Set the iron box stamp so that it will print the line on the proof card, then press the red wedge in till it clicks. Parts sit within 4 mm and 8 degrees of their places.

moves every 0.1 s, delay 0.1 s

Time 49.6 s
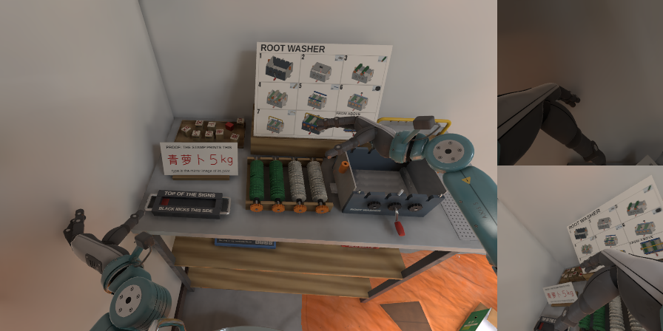C550 R545593349405530502506514599096t515488623i521606624m504606625e605594256 L427613311484535592598516511096t515512623i521394624m504394625e419607210 E500550

hold
Rm500498500
Ri498500500m500481499
Ri496500500m500456485
Ri495500500m501444462
Ri496500500m502457456
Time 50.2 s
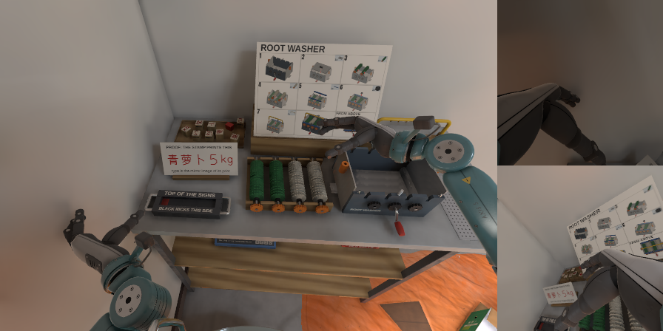C550 R545593349405530502506514599087t515488623i519605624m504575619e605594256 L427613311484535592598516511096t515512623i521394624m504394625e419607210 E500550

Rm502480467
hold
Rm501498493
Ri499497501m500500495
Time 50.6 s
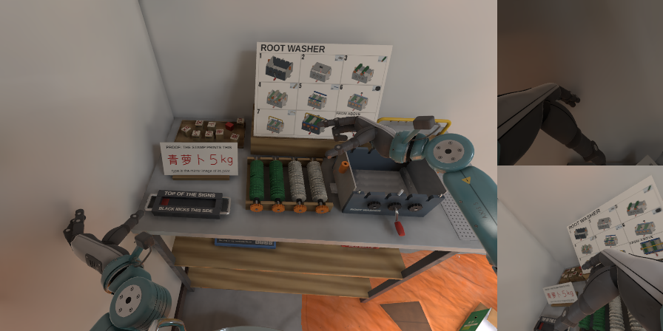C550 R545593349405530502506514599072t515488623i516605624m506544579e605594256 L427613311484535592598516511096t515512623i521394624m504394625e419607210 E500550

R503500498499501498500t500506501i500489501m500500496
R509499495497502495500t500511501i500484501
R517498491494504492500t500512501i500487500
R523498487491507488500t500513500i500489500
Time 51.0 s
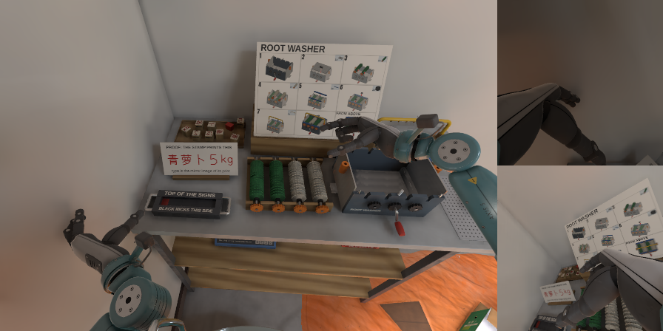C550 R547593348406535503509516598057t515495624i515592625m506544574e607592255 L427613311484535592598516511096t515512623i521394624m504394625e419607210 E500550

R529498484489508485500t500513500i500488500
R533497482488509482500t500513500i500489500
R533497483488509482500t500512500i500495500
R528498485489508485500t500504500i500497500
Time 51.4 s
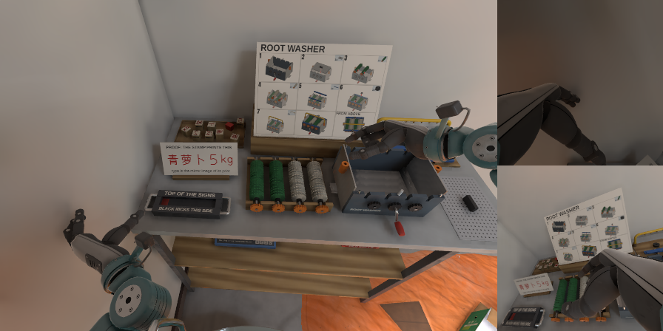C550 R560593341417556507526528592036t515510624i515579625m506544574e618583250 L427613311484535592598516511096t515512623i521394624m504394625e419607210 E500550

R521499488492506489500t500503500
R515499492494504491500t500502500e507489499
R510500495496502494500t500506499i500493499m500500499e503495501
Rt501522496i502477495m500500497
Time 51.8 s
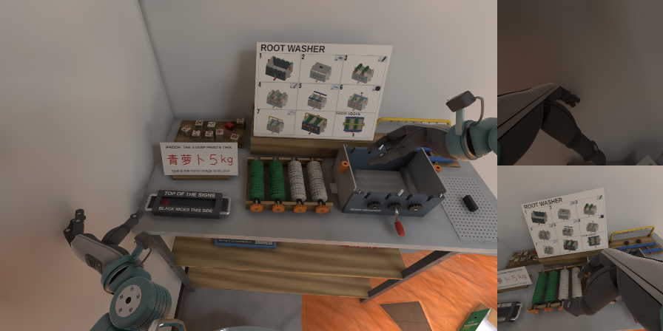C550 R570593337428569506539533586029t515516624i515576625m506544574e625574249 L427613311484535592598516511096t515512623i521394624m504394625e419607210 E500550

Rt500506500i500494500m500499500
Rt500496501i500507501m500500501
hold
Ri499509501
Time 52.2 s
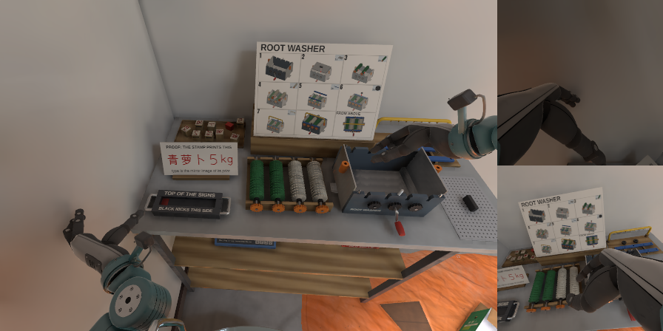C550 R570593337428570506539533586024t515520624i516574625m506543574e625574249 L427613311484535592598516511096t515512623i521394624m504394625e419607210 E500550

hold
B500497500
B500486500
R501500500 B500471500
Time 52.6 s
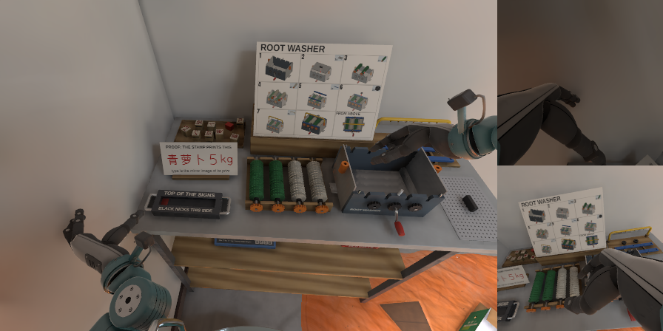C550 R570593337429570506539533586028t515517624i515577626m506544574e626574249 L427613311484535592598515511096t515512623i521394624m504394625e420607210 E500550

B501459500
B501455500
B501461501
B500475501
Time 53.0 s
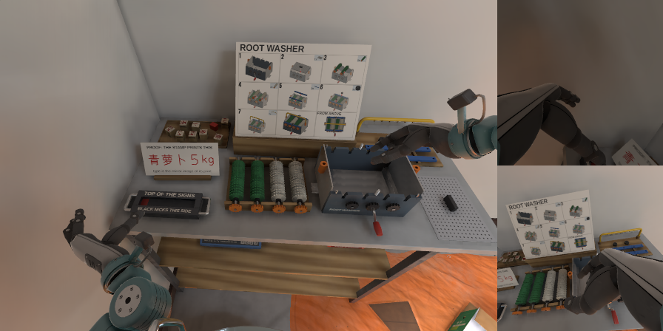C550 R569593337428569506539533586028t515517624i515577626m506544574e621574249 L426613310484535592598516511096t515512623i521394624m504394625e415607210 E500550

B500491501
B501500505
B502502513
B502500522
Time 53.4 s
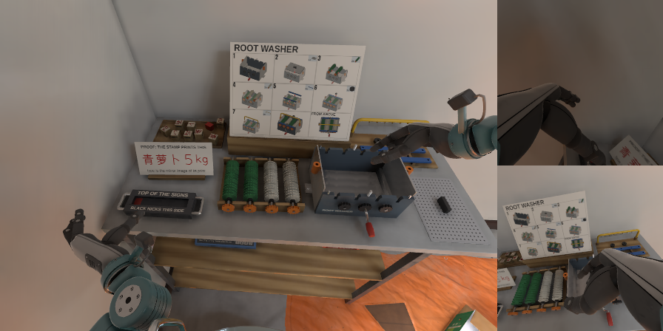C550 R570593337428570506539533586028t515517624i515577626m506544574e625574249 L427613311484535592598516511096t515512623i521394624m504394625e420607210 E500550

B503497531
B504496538
B506496545
B507495551
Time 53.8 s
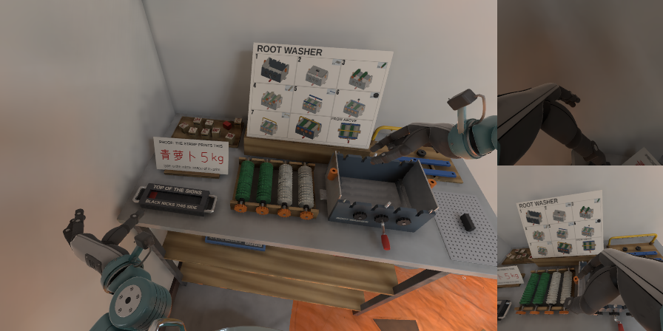C550 R570593337428570506539533586028t515517624i515577626m506544574e625574247 L426613311484535592598516511096t515512623i521394624m504394625e418607212 E500550

B507494558
B507494563
B508494568
B509494572
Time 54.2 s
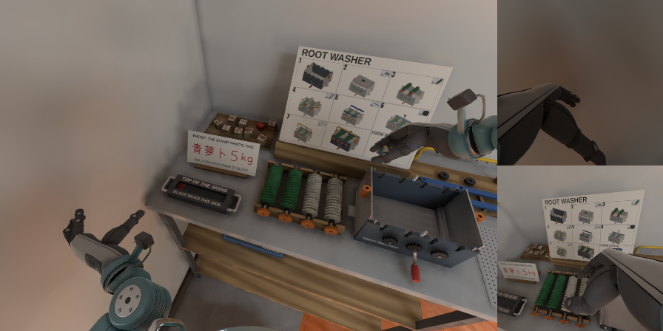C550 R570593337428570506539533586028t515517624i515577626m506544574e625574249 L426613311484535592598516511096t515512623i521394624m504394625e419607210 E500550

B509494576
B510494579
B510493581
B510493583
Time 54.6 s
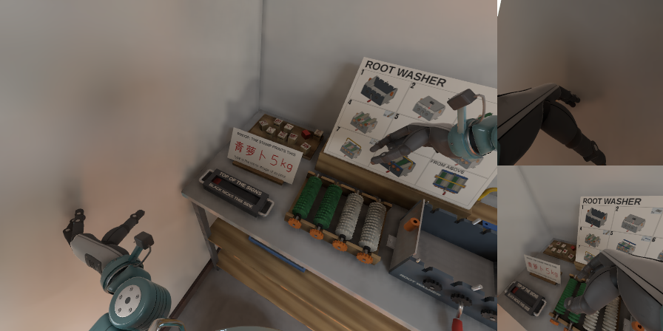C550 R570593337428570506539533586028t515517624i515577626m506544574e625574249 L427613311484535592598516511096t515512623i521394624m504394625e419607210 E500550

B510493583
B510493582
B510493581
B510494579
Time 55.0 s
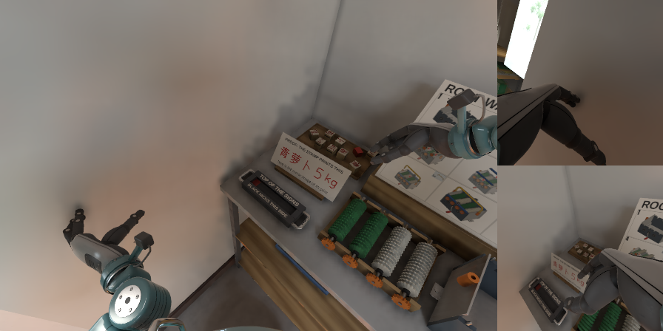C550 R570593337428570506539533586028t515517624i515577626m506544574e625574249 L427613311484535592598516511096t515512623i521394624m504394625e419607210 E500550

B509494576
B508494572
B508494568
B508495563
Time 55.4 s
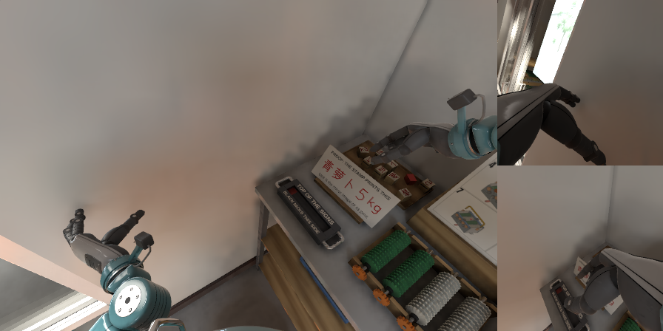C550 R570593337428570506539533586028t515517624i515577626m506544574e625574245 L427613311484535592598516511096t515512623i521394624m504394625e418607212 E500550

B507495558
B506496551
B505496544
B504497537
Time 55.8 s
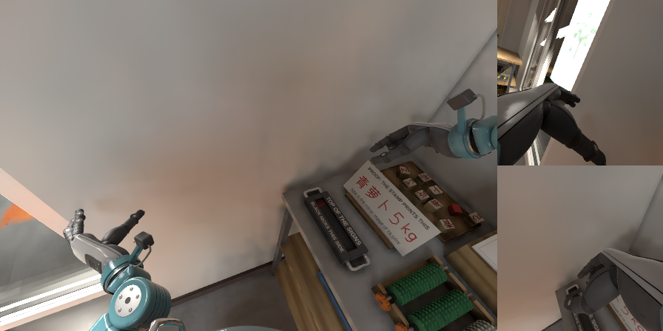C550 R570593337428570506539533586028t515517624i515577626m506544574e625574249 L427613311484535592598516511096t515512623i521394624m504394625e419607210 E500550

B504497530
B503498522
B502499514
B500499506
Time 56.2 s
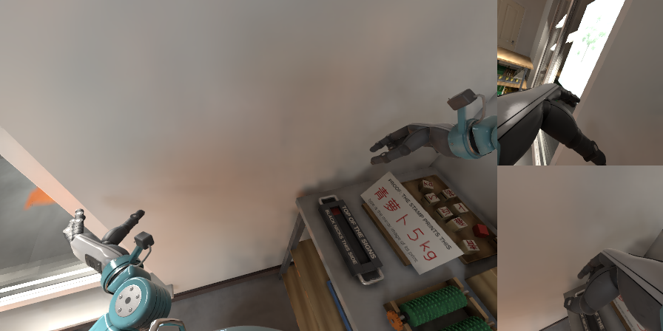C550 R570593336428570506539533586028t515517624i515577626m506544574e625574249 L427613310484535592598516511096t515512623i521394624m504394625e419607210 E500550

hold
hold
hold
hold
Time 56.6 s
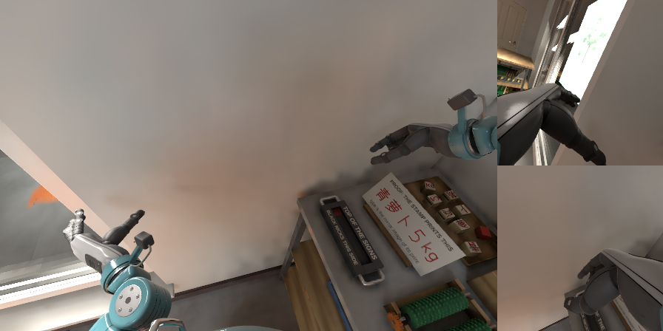C550 R570593337428570506539533586028t515517624i515577626m506544574e625574249 L426613311484535592598516511096t515512623i521394624m504394625e419607210 E500550

hold
hold
hold
R500503500e503499500 L500503500e505503497
R500510500e506499500 L500510500e511510493
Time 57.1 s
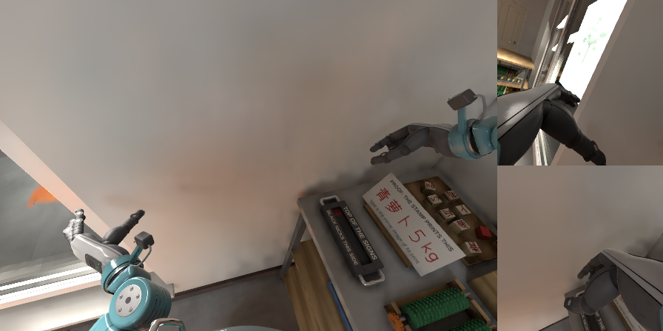C550 R570593337428570506539533586028t515517624i515577626m506544574e625573249 L427613311484535592598516511096t515512623i521394624m504394625e420607210 E500550

R500517500e507504500 L500517500e514517491
R500523501e507509500 L500523500e513520492
R500528501e506512499 L500527500e513521492
R500527500e505514500 L500527500e511521494
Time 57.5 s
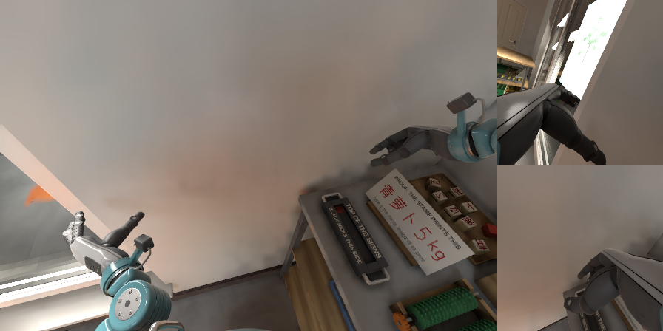C550 R570594335428570506539533586028t515517624i515577626m506544574e628568247 L426614309484535592598516511096t515512623i521394624m504394625e425607205 E500550

R500523499e504515500 L500524500e508521496
R500522500e503515501 L500522500e508520496
R500521500e503515501 L500520500e507519496
R500521500e503515501 L500521500e507519497
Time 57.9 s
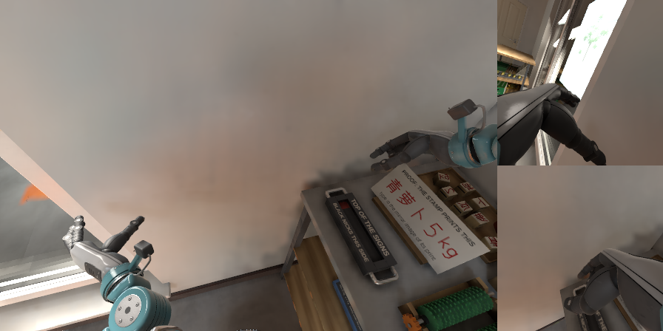C550 R570595334428570506539533586028t515517624i515577626m506544574e629565245 L426615308484535592598516511096t515512623i521394624m504394625e428606202 E500550

R500520500e503514501 L500521500e507519497
R500521500e503514502 L500521500e507519497
R500520500e503514501 L500520500e507519497
R500520500e504513501 L500521500e508519496
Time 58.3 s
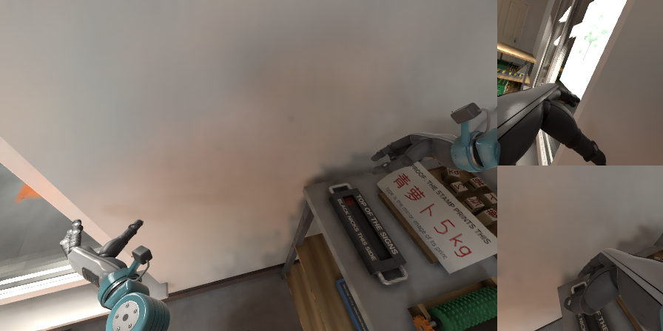C550 R570595331428570506539533586028t515517624i515577626m506544574e631563243 L427615305484535592598516511096t515512623i521394624m504394625e431605197 E500550

R500518500e504511502 L500518500e510518496
R500512500e504508502 L500512500e510516496
Le509508496
hold
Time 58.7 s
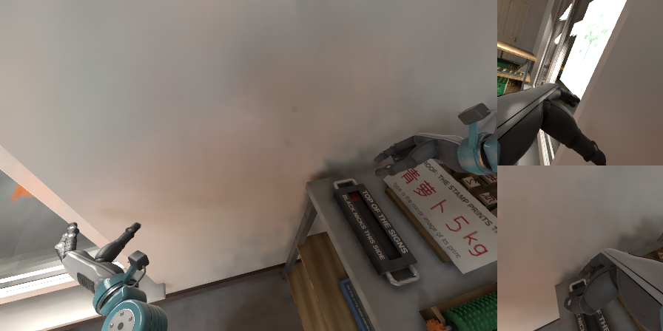C550 R569593329428570506539533586028t515517624i515577626m506544574e632558241 L426613303484535592598516511096t515512623i521394624m504394625e434604194 E500550

L500500499
hold
R501501500
E498500
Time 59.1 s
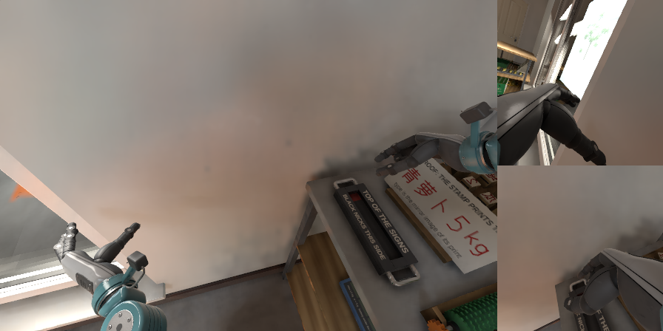C550 R569592329428570506539533586028t515517624i515577626m506544574e632559242 L426613303484535592598516511096t515512623i521394624m504394625e436604193 E500550

L500500500 E483497
E454492
E420486
E390480
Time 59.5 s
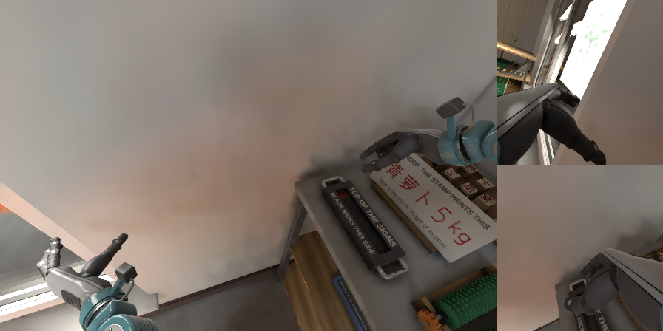C548 R553593338428570494525533591028t515517624i515577626m506544574e629559262 L416613290470535589595516526096t515512623i521394624m504394625e442605183 E491548

E373477
E370477
E384479
E411484
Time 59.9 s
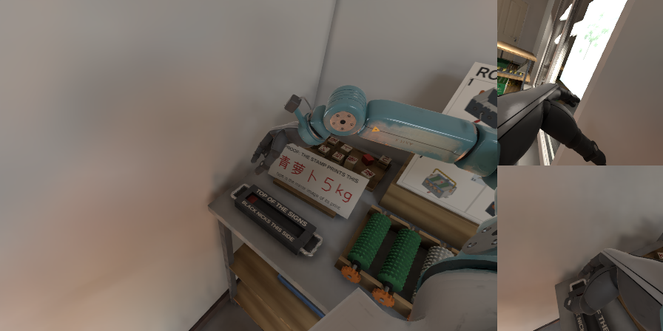C543 R490595349441570458474533591028t515517624i515577626m506544574e594561322 L397615237429535561568516571096t515512623i521394624m504394625e474607159 E460543

E447490
hold
hold
hold
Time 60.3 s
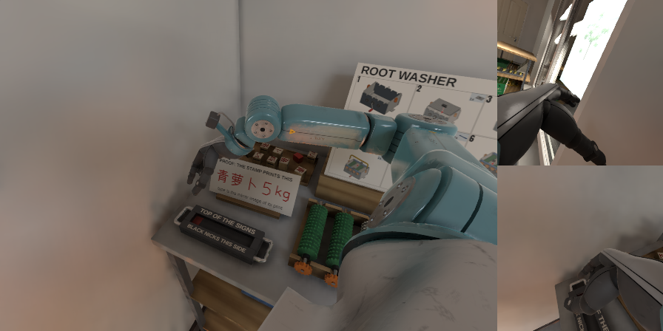C541 R469596345450570449459533585028t515517624i515577626m506544574e576562337 L397616218419535547554516582096t515512623i521394624m504394625e487607155 E450541

hold
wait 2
R501492499
R505484499
R513479498
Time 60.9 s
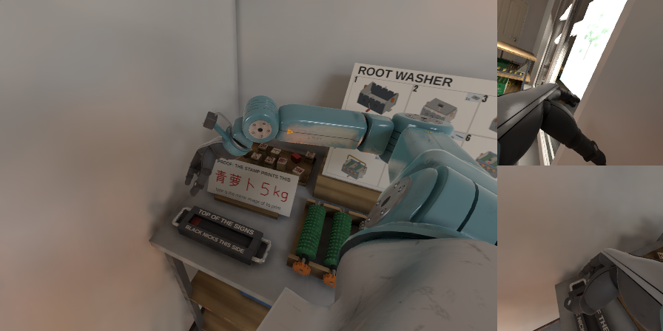C541 R468594344450570448458533585028t515517624i515577626m506544574e576559338 L397616217419535546554516583096t515512623i521394624m504394625e487607155 E450541

R520478497
R524480496500499500500e519410491
R527484496e514411483
R530486500
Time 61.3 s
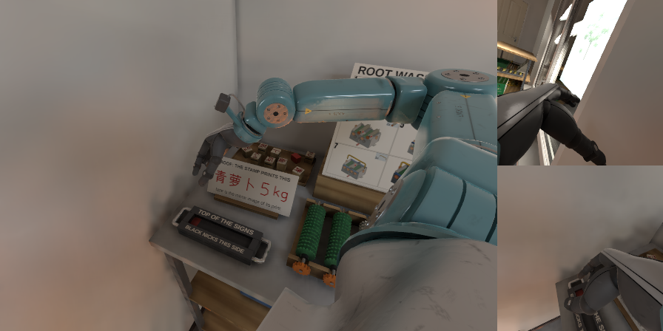C541 R477585343451570448457533584028t515517624i515577626m506544574e583528334 L397616217419535546554516583096t515512623i521394624m504394625e487607155 E450541

R534488502
R544490505
R553492509500501499500
R557496515501503494500e527493463
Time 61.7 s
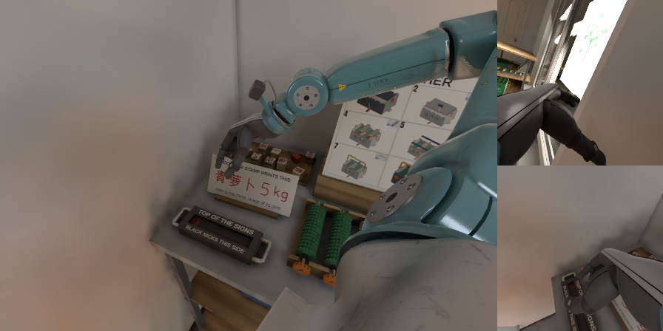C541 R490581344450570448458533585028t515517624i515577626m506544574e589515324 L397616217419535546554516583096t515512623i521394624m504394625e488607155 E450541

R555501520503505487500e516490471
R549506527505508480500
R542509533506510475500
R534512536507511472500
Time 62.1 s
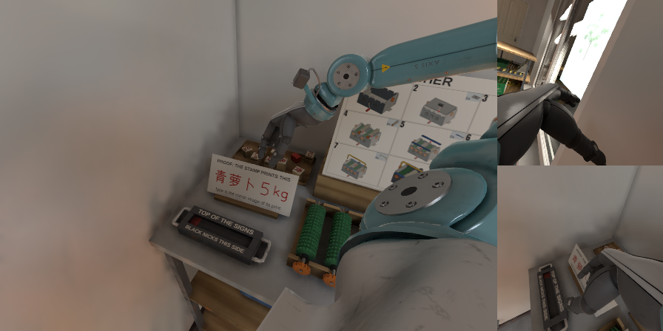C541 R516581354461581457473535590028t515517624i515577626m506544574e594505312 L397616217419535546554516583096t515512623i521394624m504394625e487607155 E450541

R526515539508512472500
R519517541508512473500
R514519543508512473500
R509523545508512473500
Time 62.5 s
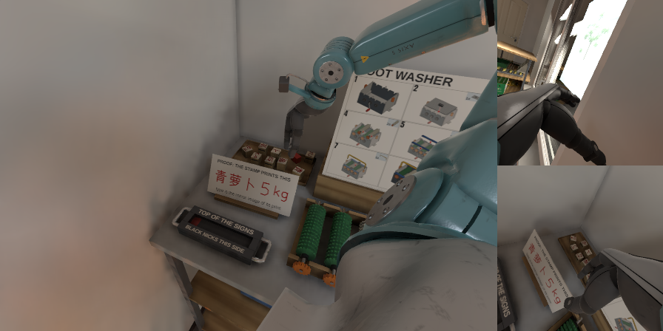C541 R527587369486594469499531595028t515517624i515577626m506544574e582498319 L397616217419535546554516583096t515512623i521394624m504394625e488607155 E450541

R504526546508511473500e453521545
R500527544508510476500e460535543
R499526540507510479500e462538536
R498528537506509481500e451532529
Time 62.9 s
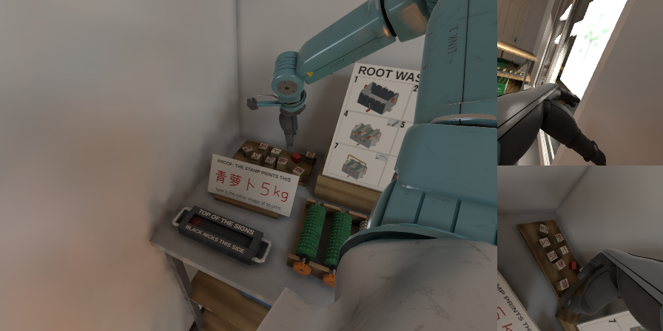C541 R530598390522595479526515595028t515517624i515577626m506544574e560510340 L397616217419535546554516583096t515512623i521394624m504394625e488607155 E450541

R495533535506508482500
R493537531505506485500
R495538521503503492500
R498534511
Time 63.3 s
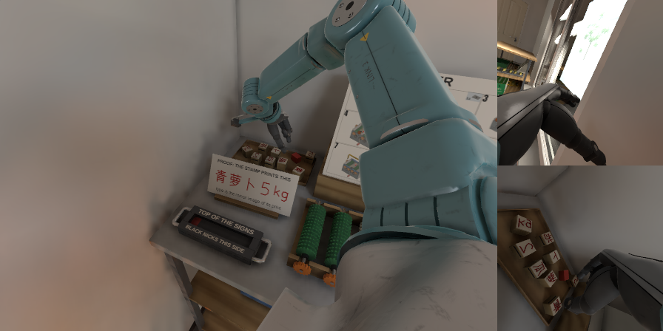C541 R529611404542589482538501593028t515517624i515577626m506544574e537523348 L397616217419535546554516583096t515512623i521394624m504394625e488607155 E450541

R500527504
R499518501
R499509500
hold
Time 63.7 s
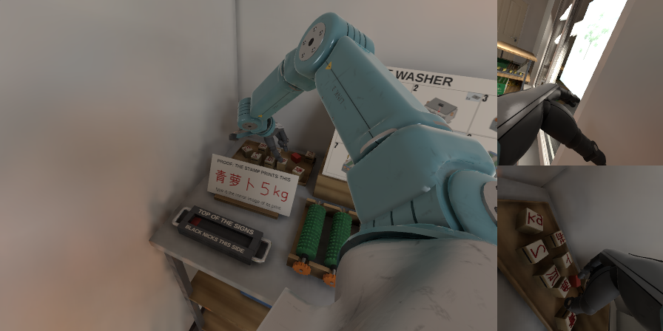C541 R529621405542589483538500593028t515517624i515577626m506544574e533528349 L397616217419535546554516583096t515512623i521394624m504394625e488607155 E450541

hold
hold
R501510500500501500500t500505500i500496500
R501518499500502500500t500506500i500495500e485508499
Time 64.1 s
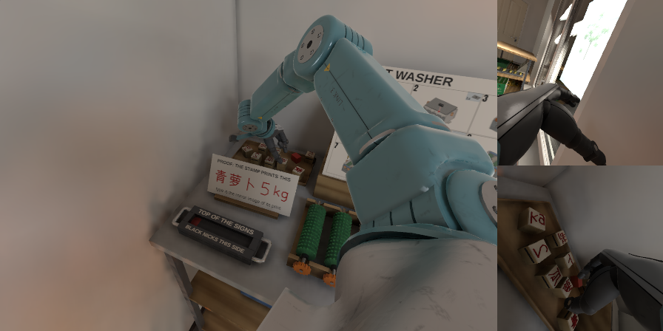C541 R529622405542589483538500593028t515517624i515577626m506544574e533528349 L397616217419535546554516583096t515512623i521394624m504394625e488607155 E450541

R501517498t500506500i500494500e472503497
R499507500t500505500i500494500e466495493
R500501501t500504500i500494500e477495494
Rt500504500i500494500
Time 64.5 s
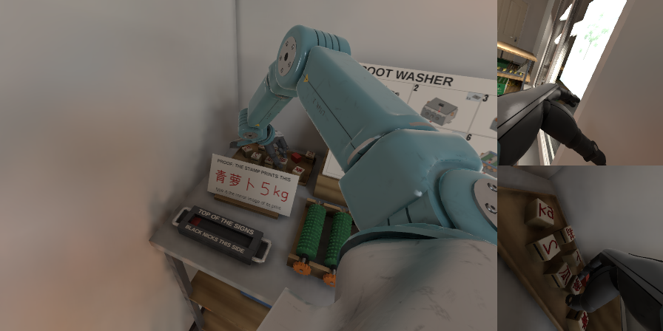C541 R529627405542589482539500592018t515524625i515570626m506544574e522529347 L397616217419535546554516583096t515512623i521394624m504394625e488607155 E450541

Rt500504500i500494500
R500500501t500501500i500498500
Rt500508498i501492498m500500499
Rt501516495i502485495m500500497
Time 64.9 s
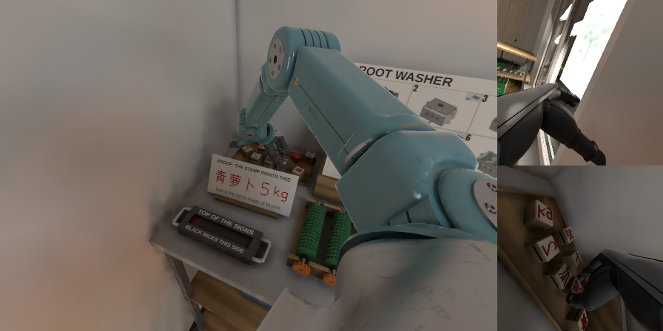C541 R529627405542589482539500592015t515525625i515567626m506544574e521530347 L397616217419535546554516583096t515512623i521394624m504394625e488607155 E450541

Rt501514496i502486496m500500498
R500500500501500501500t500504499i500496499m500499500
Rt500498501i500502501m500500502
Rt500497501i500503501
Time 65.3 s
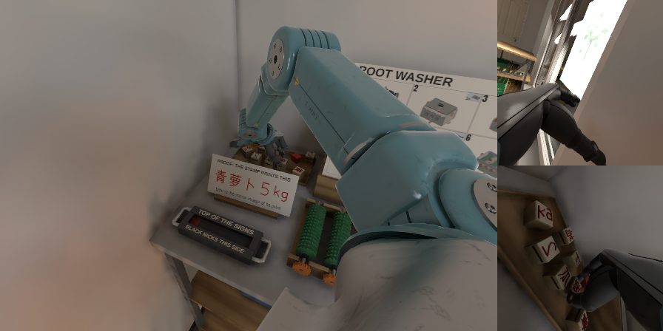C541 R529627406541590483539500592015t515525624i515567626m506543573e521529347 L397616217419535546554516583096t515512623i521394624m504394625e488607155 E450541

Rt500497500i500503500e504502502
R500499500t500497500i500503500
R500498500t500495500i500506500e506499501
R500494500t500493500i500508500e509496501
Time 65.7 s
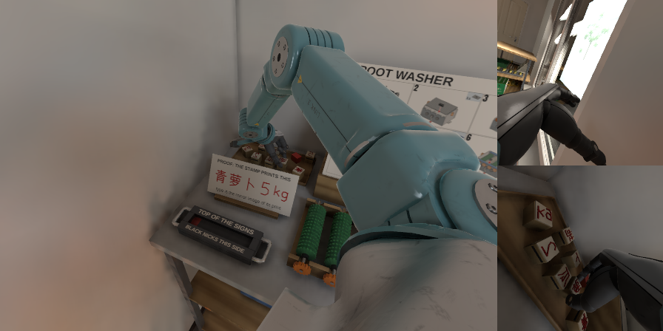C541 R529627406541590483539500592020t515522625i515570626m506544574e523529347 L397616217419535546554516583096t515512623i521394624m504394625e488607155 E450541

R501489499t500495499e510493502
R500481500i500503499e513486499
R500477500t500499500e516485499
R500487499e512494501
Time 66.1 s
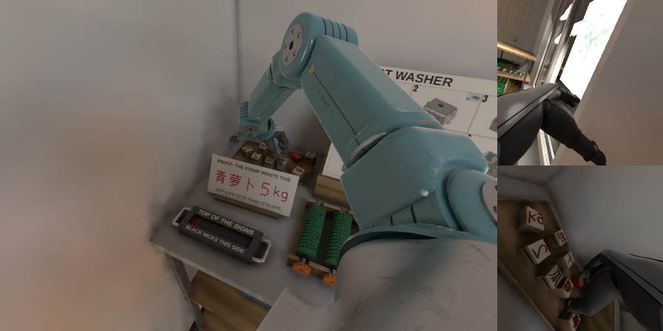C541 R529620406541590483539499592029t515517624i515577625m506544574e528525347 L397616217419535546554516583096t515512623i521394624m504394625e488607155 E450541

R500500499499499499500e507502501
R499509499e500508502
R500512499
R500507500
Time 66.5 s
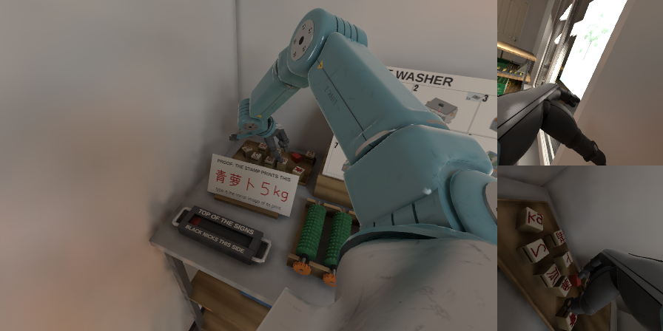C541 R529622405542589483538500592029t515516625i515577625m506544574e530527348 L397616217419535546554516583096t515512623i521394624m504394625e488607155 E450541

hold
hold
hold
R500507501500501500500t500506500i500495500
R499514501
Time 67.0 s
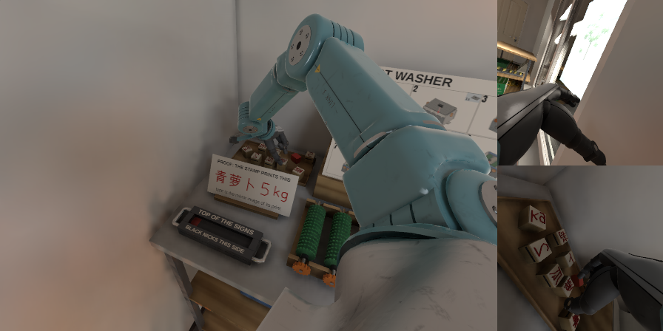C541 R529623405542589483539500592029t515516625i515577625m506544574e529527348 L397616217419535546554516583096t515512623i521394624m504394625e487607155 E450541

R499514500500501500500t500506500e482507498
R499507500t500505500i500496500e475499495
R499501501t500505500i500496500e480497495
R500499501t500505500i500496500
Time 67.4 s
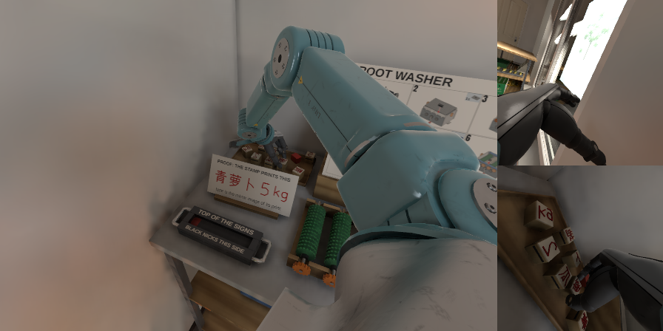C541 R529627405542589482540500592018t515524625i515570625m506544574e521530347 L397616217419535546554516583096t515512623i521394624m504394625e488607155 E450541

Rt500505500i500495500
Rt500505500i500495500
Rt500501500i500499500
Rt500500499i500501500
Rt500499500
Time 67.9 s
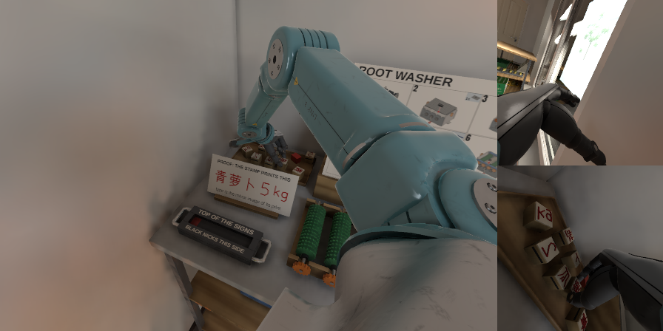C541 R529627406542589482540500592016t515526625i515569626m506544574e521530347 L397616217419535546554516583096t515512623i521394624m504394625e488607155 E450541

Rt500498500i500502500
Rt500497500i500502500
R500499500t500497500i500503500e506501502
R500497500t500492500i500507500e509499502
R500494500i500505500e508496501
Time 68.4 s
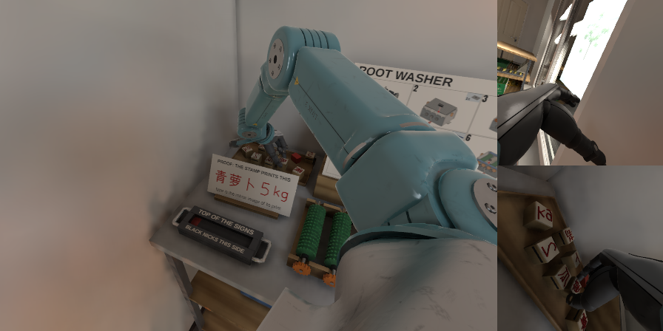C541 R529627405542589482540500592020t515523625i515572626m506544574e523529347 L397616217419535546554516583096t515512623i521394624m504394625e488607155 E450541

R500489500e509491500
R500481500e514486499
R501477500e517486500
R500487499e515494501
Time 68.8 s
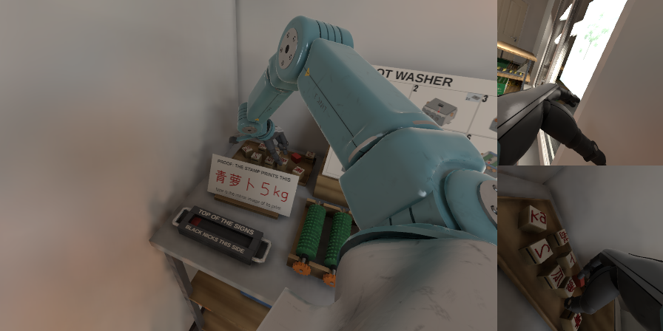C541 R529621405542589482540500592028t515517625i515576626m506544574e528525347 L397616217419535546554516583096t515512623i521394624m504394625e488607155 E450541

R500501499
R501511499
R500511500
R500507500
